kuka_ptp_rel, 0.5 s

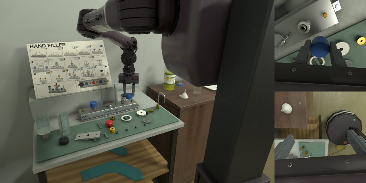R joints 152 58 -147 115 -78 26 -151, 420 -332 362, -1 0 -100, -96 -26 1, 110. L joints 83 23 -107 74 -69 -1 119, 534 126 110, 0 0 -100, -39 -92 0, 37. Torso joints 840. Camera -404 382 531, 88 -28 -39, -31 -95 1

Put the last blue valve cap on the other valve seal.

R: PTP_REL {A1 -0.01, A2 0.17, A3 -0.07, A4 0.21, A5 0.08, A6 -0.21, A7 0.11}
L: PTP_REL {A1 0.54, A2 -2.59, A3 -2.52, A4 -10.63, A5 1.48, A6 4.94, A7 -6.13}
L: GRIP(31.3)
SET_torso({t1 1.4})
